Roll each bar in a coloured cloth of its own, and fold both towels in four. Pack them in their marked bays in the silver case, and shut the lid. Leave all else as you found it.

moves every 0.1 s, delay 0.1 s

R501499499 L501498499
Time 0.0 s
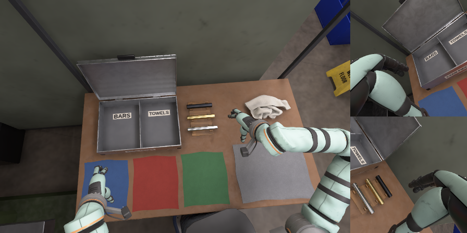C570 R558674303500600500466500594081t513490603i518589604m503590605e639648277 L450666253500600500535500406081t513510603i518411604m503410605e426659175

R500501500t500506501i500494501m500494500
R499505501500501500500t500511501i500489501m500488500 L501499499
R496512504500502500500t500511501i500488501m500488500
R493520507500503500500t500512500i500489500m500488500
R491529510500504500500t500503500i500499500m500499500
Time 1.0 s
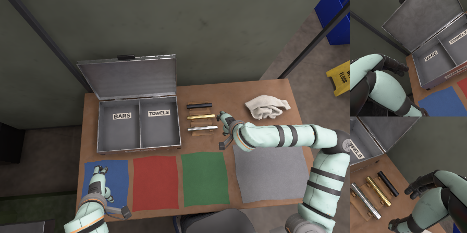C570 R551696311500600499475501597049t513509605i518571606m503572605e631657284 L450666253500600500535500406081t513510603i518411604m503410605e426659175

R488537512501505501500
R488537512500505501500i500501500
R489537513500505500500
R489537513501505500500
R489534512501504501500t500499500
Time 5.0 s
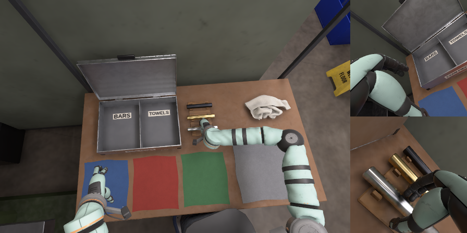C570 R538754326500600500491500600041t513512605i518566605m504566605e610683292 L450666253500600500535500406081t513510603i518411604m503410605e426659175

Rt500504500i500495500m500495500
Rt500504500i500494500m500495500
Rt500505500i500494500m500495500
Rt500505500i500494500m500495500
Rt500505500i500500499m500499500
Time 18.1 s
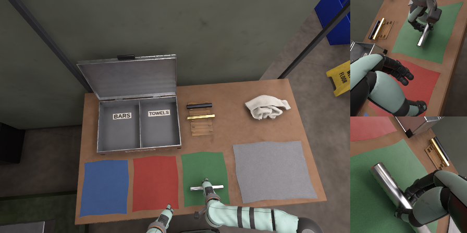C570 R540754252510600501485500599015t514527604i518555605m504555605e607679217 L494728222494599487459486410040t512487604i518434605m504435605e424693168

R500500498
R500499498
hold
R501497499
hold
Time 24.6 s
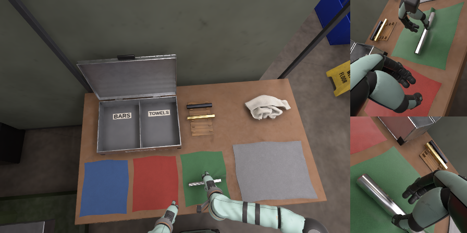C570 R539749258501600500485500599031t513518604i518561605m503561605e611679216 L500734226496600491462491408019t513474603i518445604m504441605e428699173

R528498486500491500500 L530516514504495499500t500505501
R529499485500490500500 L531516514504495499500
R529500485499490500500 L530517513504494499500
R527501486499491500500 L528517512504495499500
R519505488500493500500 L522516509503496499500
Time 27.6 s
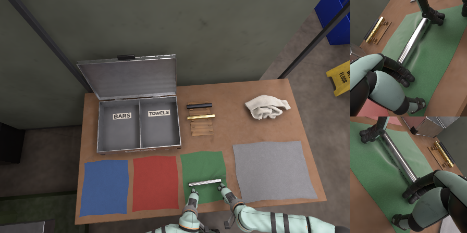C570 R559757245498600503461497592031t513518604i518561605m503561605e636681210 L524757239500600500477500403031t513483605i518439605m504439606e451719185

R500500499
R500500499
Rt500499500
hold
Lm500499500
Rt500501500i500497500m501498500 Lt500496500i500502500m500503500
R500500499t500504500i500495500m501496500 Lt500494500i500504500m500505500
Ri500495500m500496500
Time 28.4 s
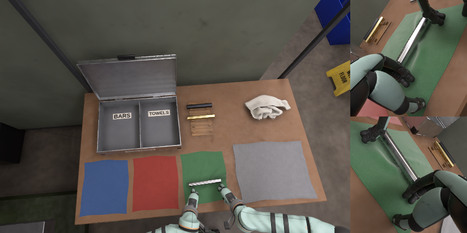C570 R559757245498600503461497592029t512518604i518560605m503560605e636682210 L524757239500600500477500403029t513482605i518440605m504440605e451719185

R499500498i500495500m500496500 L501500500t500495500i500504500m500505500
R499500498t500504500i500495500m500496500 Lt500495500i500504500m500506500
Ri500495500m500496500 L501501499i500504500m500506500
R499500498t501503500i500495500m500496500 Lt500495500i500504500m500506500
Rt501504500i500494500m500496500 L501500499t500495500i500504500m500506500
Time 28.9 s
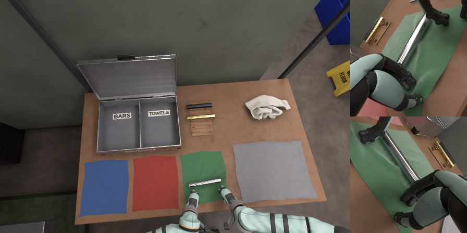C570 R559757245499600503461497592017t512523604i518552605m504554605e636682211 L524757239500600500477500403016t512475605i518446605m503447606e451719185

R499500498i500494500m500496500 Lt500495499i500504500m500506499
Rt501503500i500494499m500496500 Lt500494499i500505500m500506499
R499499498t501503500i500494499m500496500 L501500499t500495500i500505500m500506500
Rt501504500i500494499m500495500 Li500505500m500505500
R499499498m500495500 Lt500497500i500505500m500505500
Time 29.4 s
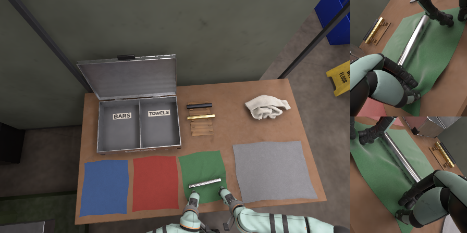C570 R559757244499600503461497592006t512527604i518544605m504548605e635682211 L525757240500600500477500403002t512468604i518452605m503455606e452719186

Rt501504500i500496499m500495500 L500500498t500495500i500505500m500506500
R500499498t500504500m500495500 Lt500495500i500506499
Rm500495500 Lt500494500i500506499m500502500
Rt500504500m500495500 Lt500493499i500506498m500501499
Rt500504500 Lt502484494i499510496m501507496
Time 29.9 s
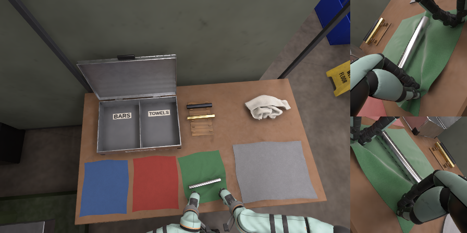C570 R559757243498600503461497592000t512531604i518540604m504541605e635682211 L525756240500600501477501403000t512467606i518457606m503458607e452719186

Rt500505500i499498500 Lt503472487i497517492m501512494
Rt500506500 Lt505461479i496523486m502516491
Rt501506500i499502501 Li496522487
Rt501508499
Rt501510497i499495498m500497498 Li496523487
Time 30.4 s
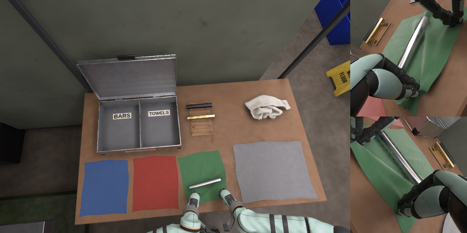C570 R559757243498600503461497592000t512534606i518542606m503539606e635682211 L525757239500600501477501403000t512464605i518458605m503458606e452719186

Rt502521491i498485494m501493496
Rt504531482i497478488m501489493
Rt505533480i497477487m501488493
hold
Rt505529482 L499501499500499500500m502514492
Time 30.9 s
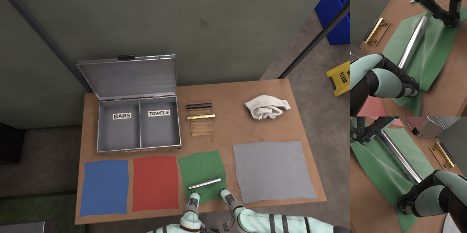C570 R559757244498600503461497592000t512540604i519539605m504538605e635682211 L525757240500600501477500403000t511462605i519458606m502459606e452719186

Rt505528483 Lt506466481
L500501499500500500500
hold
L500501498
hold
Li495526486
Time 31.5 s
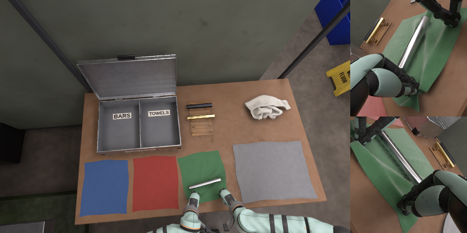C570 R558757243498600503461497592000t512542603i518539604m503537605e635682211 L525757240500600501478501402000t512460604i519457606m503458607e452719186

hold
hold
hold
hold
hold
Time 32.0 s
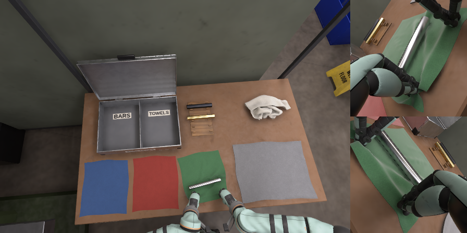C570 R559757243498600503461497592000t512542603i518539604m503537605e635682211 L525756239500600501478501402000t513459604i520455606m503458607e452719186

hold
hold
hold
hold
hold
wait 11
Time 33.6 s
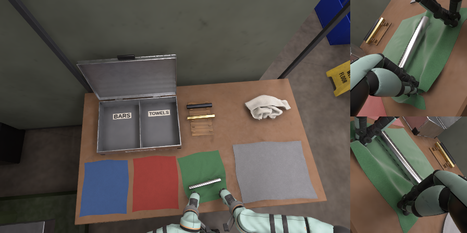C570 R559757243498600503461497592000t512542603i518539604m503537605e635682211 L525757240500600501478501402000t513459604i520454607m503459607e452719186

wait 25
L500500499
R500497500 L500499499
R500495500 L500497499
R500494501 L499495500
R500492501 L499492500
R500491501 L500491500
R499492501t501496501i500502501m500504500 L500492500
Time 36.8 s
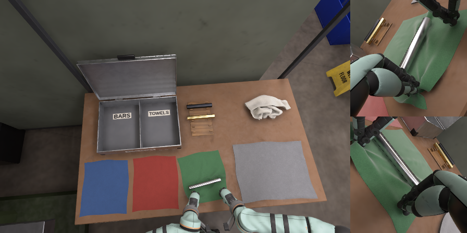C570 R559755244498600503461497592000t512542603i518539604m503537605e636680211 L525755240500600501478500402000t513459604i520454607m503459607e452718186

R499494500t500495501i501503501 L500493500
R500495500i501503501m499504501 L500494500
R500496500t499498500i501499500 L500496499
hold
Rt499498500i500501500
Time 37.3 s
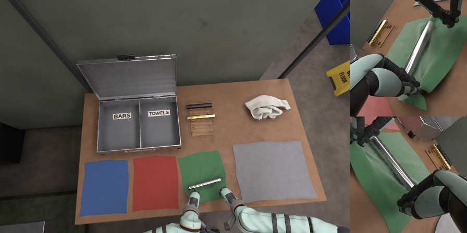C570 R558752245498600503461497592000t512538604i519542606m503540605e636678210 L525752240500600501478501402000t513459604i520454607m503459607e452717187

Ri499500500
Ri500499500
Rt500501499i500498499
R499500500500501500500t500495500i501502501m499506501
R497502502499503499500t499483501i501513502m498517502 L500498499
R496502502498503499500t499475501i501518501m499521501
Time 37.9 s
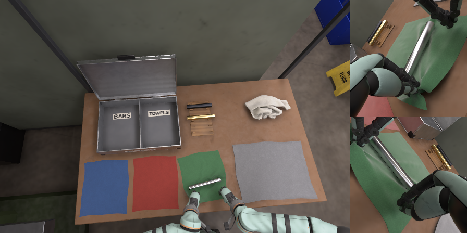C570 R558752245498600503461497592000t512539602i520543606m503541605e635679211 L525752240500600501478501402000t513459604i520454607m503459607e452717187

R497502502498503499500i499516500m500518500
R498501501t501488500i499513499m501511499
Ri498507499m501505499
hold
hold
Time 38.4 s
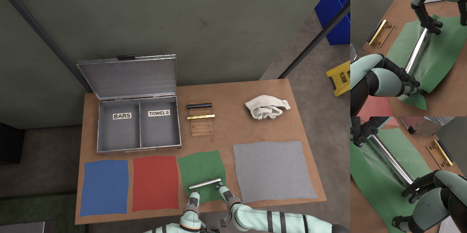C570 R557754247500600500465500594036t512515604i520563606m502564606e632679212 L525752240500600501478501402000t513459604i520454607m503459607e452717187

Rt501501501i499499499m501500500
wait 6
R500499499
R500501499
R500503499
R500504498499500500500
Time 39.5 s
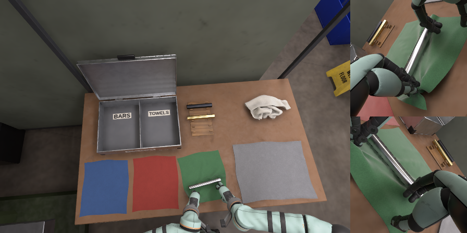C570 R557754247500600500465500594036t513515605i518563605m503564605e632680212 L525752240500600501478501402000t513459604i520454607m503459607e452717187

R500504498
R500504499
R500503499
R500502498
hold
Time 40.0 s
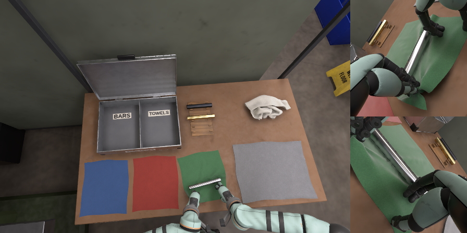C570 R557757246500600499465501594036t513515605i518563605m503564605e632681212 L525752240500600501478501402000t513459604i520454607m503459607e452717187

hold
hold
Rt500505500i500495500m500494500
Ri500491500m500490500
Ri500496500m500495500
Rt501505500i500496500m500495500
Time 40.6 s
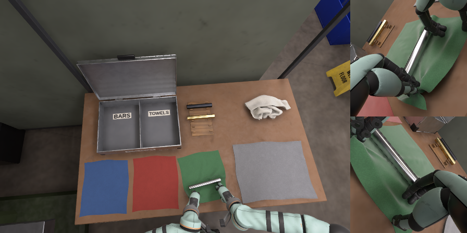C570 R557757246500600499465501594028t512518605i518558605m503558605e632681212 L525752240500600501478501402000t513459604i520454607m503459607e452717187

R500502499t501505500i500497500m500496500
Rt501505500
Rt501502500i499500500m501500500
Rt501507498i500497499m500498499
Rt501511498i500495499m500497499
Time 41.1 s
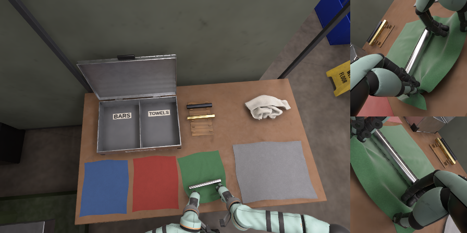C570 R557757246500600499465501594022t512520605i518555605m504555605e632681212 L525752240500600501478501402000t513459604i520454607m503459607e452717187

Rt501511497i500494498
hold
R500501498t500504499i500497499m500498500
R500500497
R500500497
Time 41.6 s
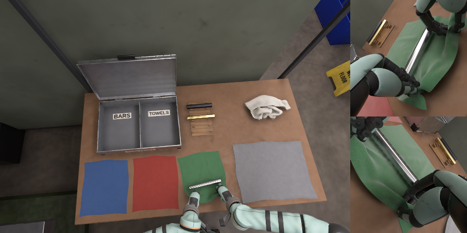C570 R557757246500600499465501594007t513531602i518549603m503552604e632682212 L525752240500600501478501402000t513459604i520454607m503459607e452717187

Rt500501500i500499500m500499500
R499500498t500500501
Rt500498501i500501501
R499500498t500497501m500500501
Rt500496501
R500500498t500496501
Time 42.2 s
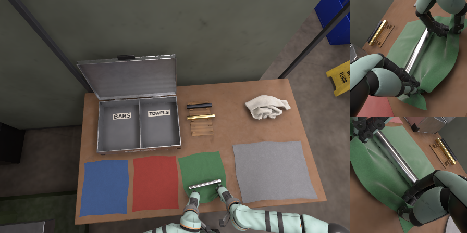C570 R556757246500600499465501594006t513531603i518549604m503551604e631682212 L525752240500600501478501402000t513459604i520454607m503459607e452717187

Ri500502501
Rt500497501
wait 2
Rt500501500i500499500m500499500
Rt501506498i500496499m500497499
hold
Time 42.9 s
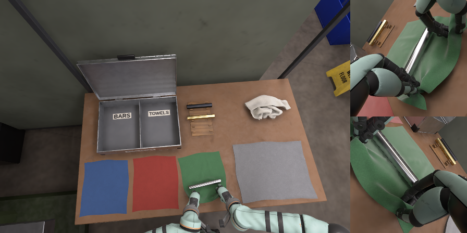C570 R556757246500600499465501594008t513529604i518549605m503551605e631681212 L525752240500600501478501402000t513459604i520454607m503459607e452717187

Rt501506498
hold
Rt500502500
Ri500498500m500499500
hold
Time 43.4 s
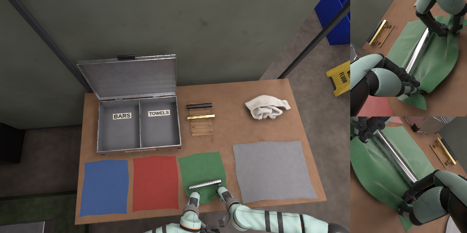C570 R556757246500600499465500594001t514534602i518546604m503549604e631682212 L525752240500600501478501402000t513459604i520454607m503459607e452717187

Rm500498500
Rt500503499i500497499
hold
Rm500498500
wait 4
R500499498
R500497499
R500494499i499497499
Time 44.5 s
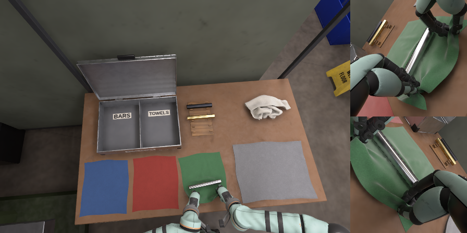C570 R556757246500600499465501594000t514534602i518546604m503547604e631681212 L525752240500600501478501402000t513459604i520454607m503459607e452717187

R500491500t500504499
R500490500
R500491499
R500493500i500496499
R500495500m500498499
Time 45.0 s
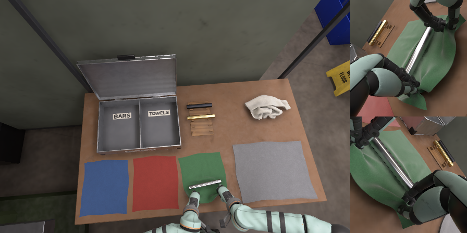C570 R556753246500600499465501594000t513534603i517546604m503547604e632679212 L525752240500600501478501402000t513459604i520454607m503459607e452717187

R500496499
hold
hold
Rt500505499
hold
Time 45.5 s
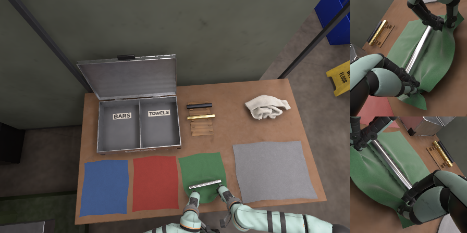C570 R556753246500600499465501594000t513534603i517546605m503546604e632678212 L525752240500600501478501402000t513459604i520454607m503459607e452717187

R501498499
R501497500i500495498 L500498500
R500496501m501498499 L500496501
R499495503 L500494502
R499493505 L499493503
R500491506 L499492505
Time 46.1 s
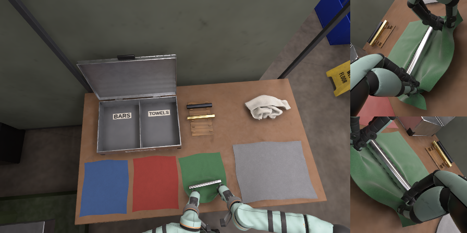C570 R556751247500600499465501594000t513534603i518546605m504546604e632678212 L525751241500600501478501402000t513459604i520454607m503459607e452716187

R500490507m500498500 L499491506
R500490508 L499490507499500500500
R499491508 L499491508498500500500
R499493509498500499500t500505498 L499493510497499501500
R499495511495500498500t500506498m500498499 L499494511495498501500
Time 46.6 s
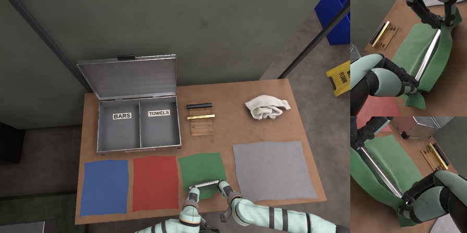C570 R556747252500600499465501594000t513534603i518546605m504545605e631675212 L524747245500600499478499402000t513458604i520454607m503459607e453713190

R499496512494500498500 L499496511495498501500
R499497511495500498500 L498497512495498502500
R499498511495500498500 L498498512494498502500
R499500511495500497500 L499500511494498501500
R499502510494500497500 L499502511494498501500
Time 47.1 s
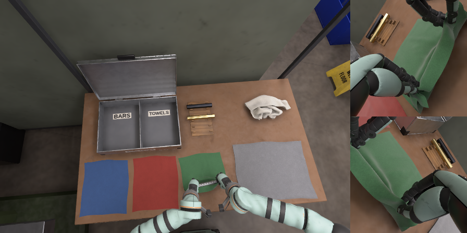C570 R555746259504599489465512593000t513534603i518546605m504545605e626674213 L523746252497599488482488402000t513458604i520454607m503459607e458709194

R499503510493500498500 L498503511493498501500
R499504510492500497500 L498504510492498501500
R499505509492500497500 L499505510492498502500
R499505507493500497500 L499505509493498502500
R499504505495500498500 L499504507494497501500
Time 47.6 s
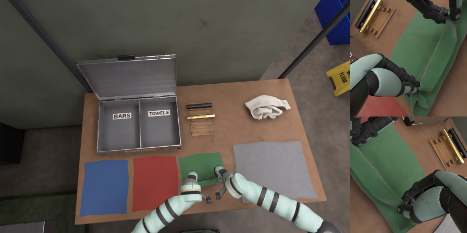C570 R555749264509596474466527590000t513534603i518546605m504545604e618677215 L522749258496596473486473405000t513458604i520454607m503459607e465706198

R499502503497500499500 L499502504496498500500
R500500501498500499500 L499500501498499500500
R500499500
hold
hold
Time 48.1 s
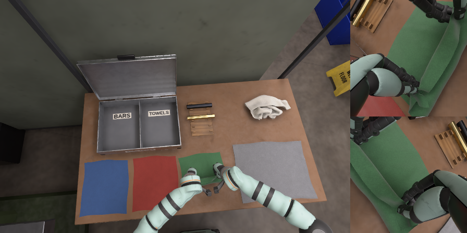C570 R554751266512594468467534588000t513534603i518546605m504545604e613679216 L522751261496594466489466407000t513458604i520454607m503459607e469706200

hold
hold
hold
hold
hold
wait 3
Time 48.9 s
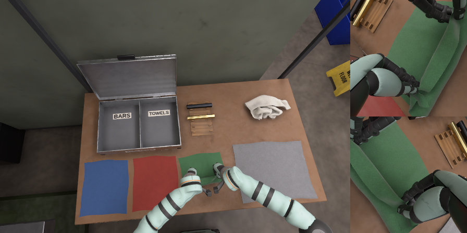C570 R554751266512594468467534588000t513534603i518546605m504545604e613679216 L522751261496594466489466407000t513458604i520454607m503459607e469706200

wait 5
L500499500
R500499500501500500500 L500499500501500500500
R500500501502500501500 L500500501502500500500
R500501502503500501500 L499501502503500500500
R500502503504500501500 L499502503504500500500
R500503503504500502500 L499502503505500499500
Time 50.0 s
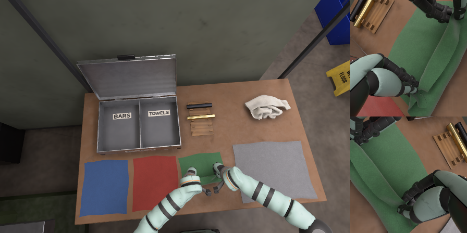C570 R554751267511595471467531589000t513534603i518546605m504545604e614679216 L522751262496595469489468406000t513458604i520454607m503459607e469706200

R500504503505500502500 L499503503506500499500
R500504502507501502500 L500504502507500499500
R500503501506501503500 L500503501506500499500
R501502500505500502500 L500502501505500499500
R501501500504500501500 L499501501504500500500
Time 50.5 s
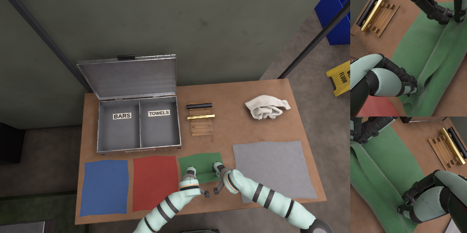C570 R554754270507598480467521592000t513534603i518546605m504545604e616681216 L522754264497598479488479403000t513458604i520454607m503459607e467709198

R500500499502500501500 L499500500
R500500499
hold
hold
R500498498
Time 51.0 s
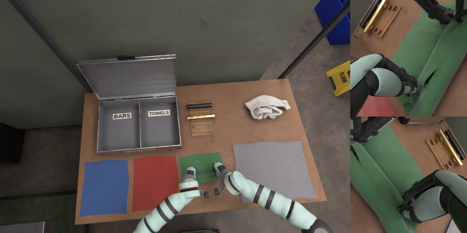C570 R554755270506598484466517592000t513534603i518546605m504545604e617682216 L521755265497598482488482402000t513458604i520454607m503459607e466710197

Rt500505498 Lt504470482i495526487
R500498499t500502499i500498499m500501500 Lt503480489i496520490m501508494
R500498500t500495500i500504500m500506500 L500499500t501501498i498506496m500496497
R499498501t499490501i500508501m500509501 L500498501t500514500i499492499m500487500
R499498501t499489502i500509501m500508501 L500498501t500519501i498490500m500487500
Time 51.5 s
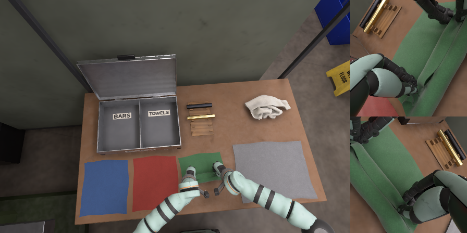C570 R554755270506598484466517592000t513534603i518546604m504546604e617682216 L521755265497598482488482402000t513458604i520452607m503458606e466710197

R500498501i500506501 L500498501t499522501i498492498m500487500
R500498501t500494501 L500498501t500512501i498497499m500495499
Lt500503500i499501499m500499499
R500499500 L501498500i500501500m500501500
Lt500498500
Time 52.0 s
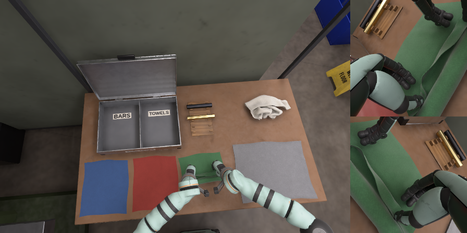C570 R554755272506598483466517592019t512523605i518555606m504554605e616682216 L521755266498598482488482402021t513478604i517445605m503444605e467710198

R500498499t500501500
hold
hold
hold
hold
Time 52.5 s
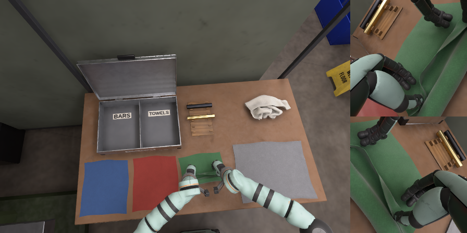C570 R553755272506598484466517592019t513523605i518555606m504554605e616682216 L522755266497598482488482402019t513476604i518445605m503445605e467710198

hold
hold
R500498500t500498500i500502500m500502500 L500498500501500500500t500504500i500496500m500496500
R500496501501500500500t500493500i500507500m500508500 L499496501t500509500i500491500m500491500
R500494503502500500500t500490500i500510500m500511500 L499494503502500500500t500510500i500490500m500490500
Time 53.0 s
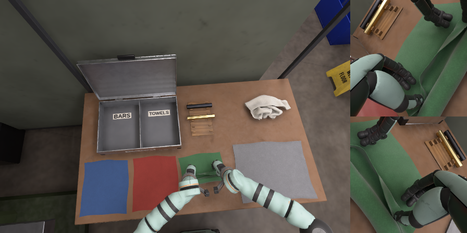C570 R554755272506598484466517592019t513523605i518555606m504555605e616682216 L522755267498598483488483402020t513477604i518445605m503444605e467710198

R500492504502500501500 L499492505502500499500
R501490503502498501500 L497490504502502499500
R503489501502496500500 L496488502502505500500
R505489498501495500500 L494487501501507500500
R505488497500495500500 L493487500500508500500
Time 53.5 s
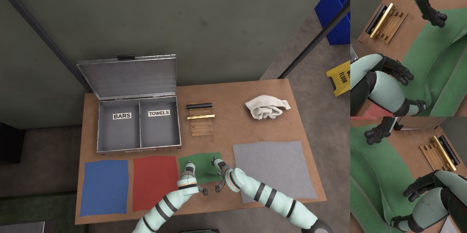C570 R554751274505599487463514592039t512514605i518565606m504565606e617680216 L520751269498599486485486402039t513486604i518435605m503434605e466708198

R505489497500495500500 L494488499500508500500
R504491497500495500500 L495490499500506500500
R503493498 L497493499500504500500
R502495498500498500500 L498495499500503500500
hold
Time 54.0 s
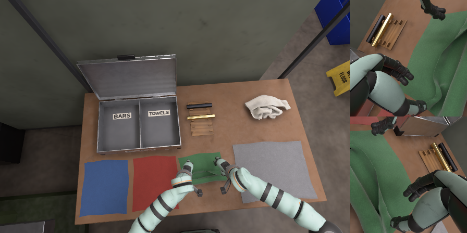C570 R556746274506599488456514589039t512514605i518565606m504566606e621678215 L517746270496599487473486405039t513486604i518435605m503434605e463706198

hold
hold
R499498495501501501500t500496500i500504500m500504500 L497498496501501500500
R497498491502502501500t500490500i500510500m500509500 L494497493502502499500
R494497485504504501500t500485500i500515500m500514500 L487495489503505498500
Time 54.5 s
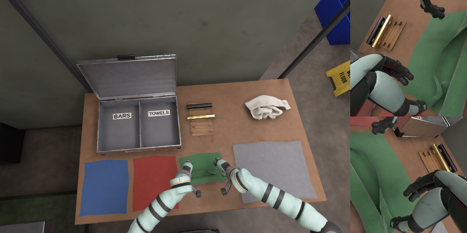C570 R556746272506599489455512589043t512512605i518567606m504567606e622677215 L516745269496599488470487405039t513486604i518435605m503434605e462706197

R491497479505506502500t500482499i500517499m500517499 L481494485504507498500
R489496474507507502500t500484498i500515498m500516499 L477494482505508497500
R488496470508507502500e503499499 L474494480506510496500
R487496469508508503500 L473493479506511496500
R487497470508508503500 L473493479505510497500
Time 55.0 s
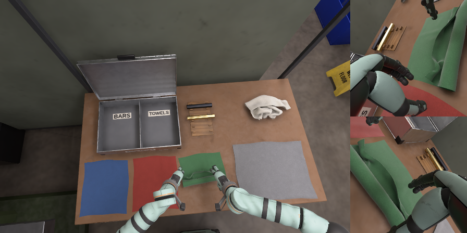C570 R551745262502600500465501594081t512492604i518588604m504588605e624675214 L506743262499600497457497410039t513487604i518435605m503434605e447708188

R487497470509508503500 L473493479505510497500
R487497470508508503500 L474493480506510496500
R488497472507507502500e474483503 L477494482505510496500
R490498477506506501500e463464500 L480495484504508497500
R494498484504504501500e466467497 L486496489503505498500
